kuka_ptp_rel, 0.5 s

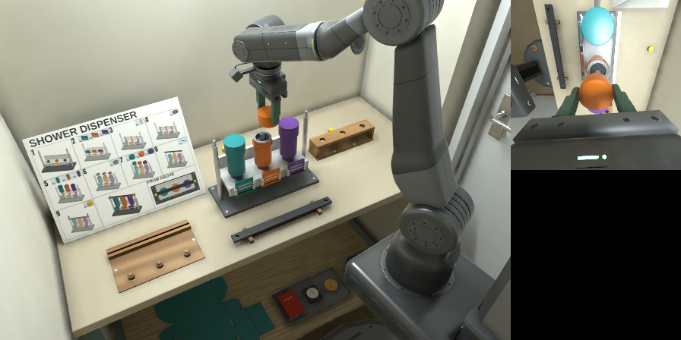R joints -19 28 79 0 73 111, 544 94 266, 0 -1 -100, 100 -3 0, 58. Torso joints 511. Base. Camera -230 614 907, 63 -39 -67, -54 -84 -3

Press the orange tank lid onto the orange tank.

PTP_REL {A1 -1.60, A2 3.39, A3 1.69, A4 -0.01, A5 -5.08, A6 1.60}
GRIP(48.2)
